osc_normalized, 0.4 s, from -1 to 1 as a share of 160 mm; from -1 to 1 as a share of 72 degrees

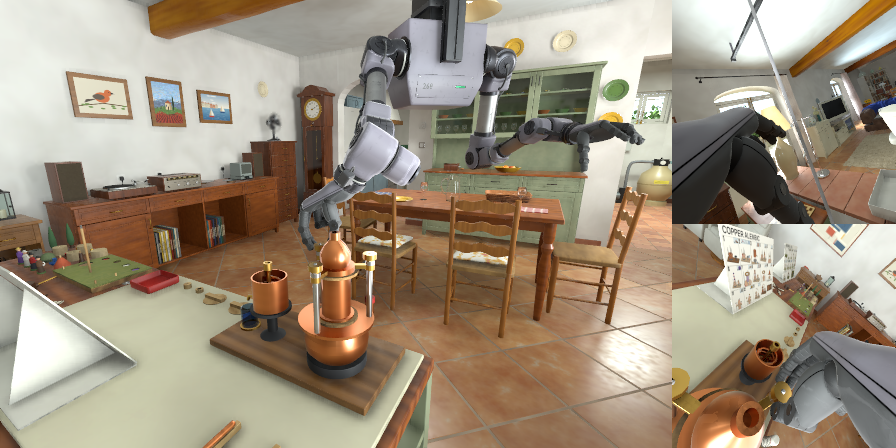R 495 -519 260, 0 0 -100, -68 -73 0, 23, tips 12 28 124, 22 66 125, 5 66 126, -11 40 59, -27 37 54. L 457 248 426, 66 -26 -71, -75 -13 -65, 96, tips 15 12 123, 26 -105 124, 5 -106 125, -16 -106 122, -40 -102 103. Base. Camera 1130 -641 467, -94 23 -25, 24 97 -1

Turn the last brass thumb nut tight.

[0.001, 0.005, -0.006, 0.002, 0.003, 0.660, 0.36, 0.001, -0.021, -0.001, 0.001, 0.025, 0.002, 0.000, 0.032, 0.002, 0.000, 0.000, 0.000, 0.000, 0.000, 0.000, 0.000, 0.000, 0.000, 0.000, 0.000, 0.000, -1.00, 0.000, 0.000, 0.000, 0.000, 0.000, 0.000, 0.000, 0.000, 0.000, 0.000, 0.000, 0.000, 0.000, 0.000, 0.000, 0.000, 0.000, 0.000]
